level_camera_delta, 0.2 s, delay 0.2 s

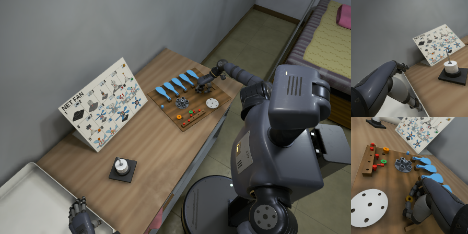R 228 1074 938, 0 97 -24, -100 -2 -10, 7, tips 18 30 106, 18 61 108, 6 44 67, -10 40 59, -21 40 54. L -292 937 182, -10 82 56, 60 50 -62, 96, tips 15 12 123, 21 -106 124, 4 -106 125, -13 -107 122, -28 -104 102. Base. Camera 1088, 4 82 57, 100 -5 0

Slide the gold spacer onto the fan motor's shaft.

R438459475500492500499t498499499i501496498m500500499r500502500l500501499 L500500500 B500500500
